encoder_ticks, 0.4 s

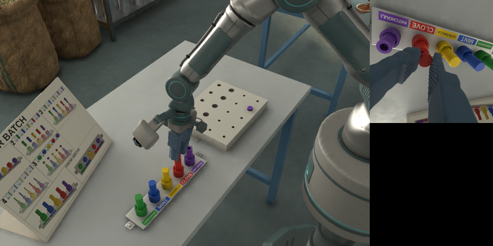R joints -17 39 106 20 31 15, 560 207 113, 6 20 -98, 24 95 21, 18. Torso joints 269. Base. Camera 220 849 929, 31 -66 -68, -92 -39 -4
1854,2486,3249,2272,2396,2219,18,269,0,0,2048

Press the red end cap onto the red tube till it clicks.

1856,2502,3250,2281,2382,2206,10,269,0,0,2048
